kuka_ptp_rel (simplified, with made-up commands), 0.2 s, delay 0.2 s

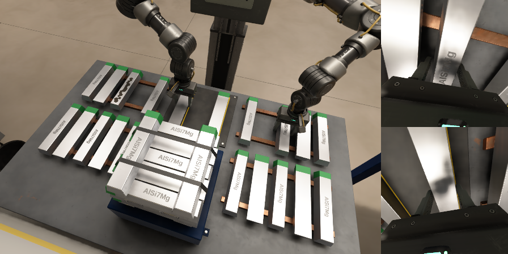R joints 93 8 -117 89 -63 4 -9, 525 -88 41, 0 1 -100, -1 -100 -1, 54. L joints 94 42 -124 92 -59 1 -41, 526 369 18, 0 0 -100, -1 -100 0, 62. Torso joints 786. Base. Camera 1132 115 788, -54 -15 -83, -29 96 2

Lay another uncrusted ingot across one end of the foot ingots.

R: PTP_REL {A1 0.14, A2 -0.01, A3 0.08, A4 0.10, A5 -0.10, A6 0.07, A7 0.10}
R: GRIP(68.6)
L: PTP_REL {A1 0.08, A2 0.18, A3 0.00, A4 0.10, A5 -0.01, A6 -0.01, A7 -0.10}
L: GRIP(43.7)
